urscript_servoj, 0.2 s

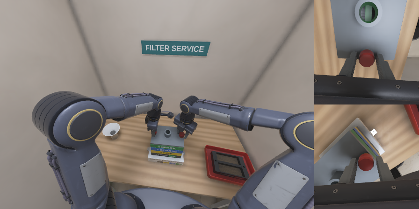R joints 3 30 36 101 -36 71 -96, 423 -89 1014, 0 0 -100, -58 -82 0, 39. L joints -46 29 -27 100 -7 62 113, 423 75 1014, 0 0 -100, -100 4 0, 39. Torso joints 516. Base. Camera 57 10 1539, 75 10 -65, 13 -99 0
servoj([0.0460, 0.5160, 0.6310, 1.7559, -0.6323, 1.2369, -1.6818]) # right
rq_move(164) # right
servoj([-0.8082, 0.5060, -0.4701, 1.7401, -0.1172, 1.0787, 1.9693]) # left
rq_move(163) # left
set_torso([0.516])
set_base([0.000, 0.000, 0.0000])

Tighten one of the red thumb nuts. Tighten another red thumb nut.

servoj([0.1033, 0.5339, 0.7152, 1.7620, -0.6749, 1.2529, -2.0813]) # right
servoj([-0.8805, 0.5250, -0.5730, 1.7400, -0.0576, 1.0764, 2.3523]) # left
set_base([0.000, 0.000, 0.0001])
